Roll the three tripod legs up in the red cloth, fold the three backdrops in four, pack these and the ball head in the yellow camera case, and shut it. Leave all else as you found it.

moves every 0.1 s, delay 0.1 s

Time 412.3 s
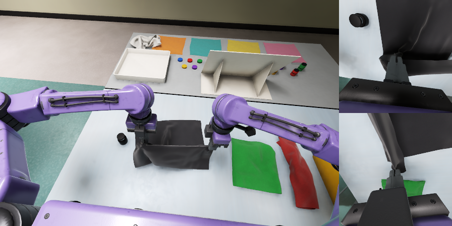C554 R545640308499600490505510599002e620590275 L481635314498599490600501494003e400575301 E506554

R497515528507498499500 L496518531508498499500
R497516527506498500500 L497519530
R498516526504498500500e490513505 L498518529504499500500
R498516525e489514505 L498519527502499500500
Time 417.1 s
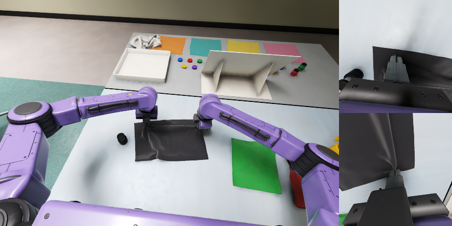C554 R542665345500598519499481598002e607606281 L475664351486598513599514506003e411589306 E506554

R499490492514500500500 L500487492509501511500
R500490491514500500500 L500487491509500512500
R500490491514500500500e512503485 L500488491509500512500
R499491490514500500500 L500489491509500512500
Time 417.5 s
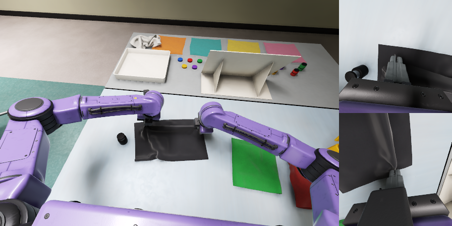C554 R542661342500594534500466594002e612606276 L475659348474594523597525507003e413586307 E506554

R500493491513500500500 L500490491508501511500
R500494492512500500500 L501492491507501510500
R499496494509500500500 L501493493505501507500
R499497495506500500500 L501496495504500505500
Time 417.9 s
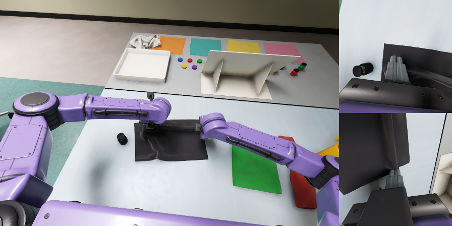C554 R542659339500588548499452588002e615607272 L475656345463587532593536509003e417583310 E506554

hold
R500500499502500500500
hold
hold
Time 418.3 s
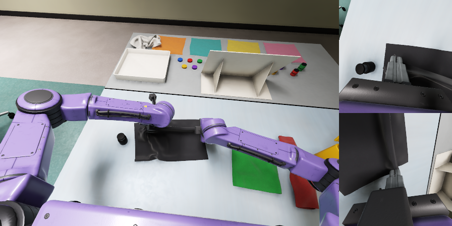C554 R542658338500585553499447585002e616607270 L475655344460585535591539511003e419582310 E506554

hold
R500500499 L500501499
R501501498 L501502498
R501503496 L503505496e502506500
R502506494 L504507494
